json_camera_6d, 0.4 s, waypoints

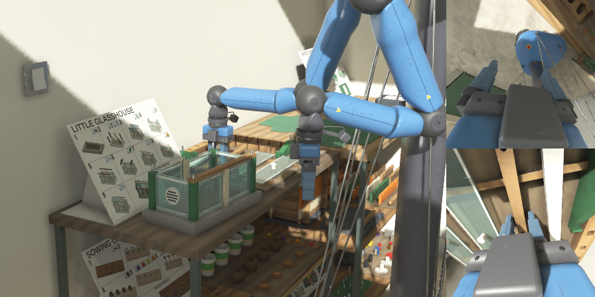R -18 40 2396, 0 96 28, -88 -14 46, 32. L 211 99 1751, -1 96 28, 8 -28 96, 94. Base. Camera 734, 1 -96 -28
{"right": {"position": [-0.018, 0.040, 2.396], "rotation": [-0.478, 0.245, -0.843, -0.878, -0.135, 0.459], "gripper": 0.032}, "left": {"position": [0.211, 0.099, 1.751], "rotation": [-0.997, -0.027, 0.072, 0.076, -0.276, 0.958], "gripper": 0.094}, "base": [0.000, 0.000, 0.000]}

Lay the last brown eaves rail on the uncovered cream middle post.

{"right": {"position": [-0.017, 0.041, 2.397], "rotation": [-0.478, 0.245, -0.843, -0.878, -0.136, 0.458], "gripper": 0.000}, "left": {"position": [0.211, 0.099, 1.751], "rotation": [-0.997, -0.027, 0.072, 0.076, -0.277, 0.958], "gripper": 0.094}, "base": [0.000, 0.000, 0.000]}
